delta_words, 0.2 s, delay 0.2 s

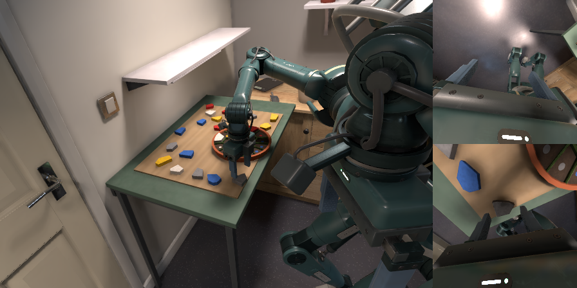R 28 564 684, 0 100 0, 65 0 76, 63. L 129 279 190, 0 100 0, -6 0 100, 110. Base. Camera 626, -5 55 83, 100 10 0

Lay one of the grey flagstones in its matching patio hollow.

R down 26 tipaway 0 B500500500
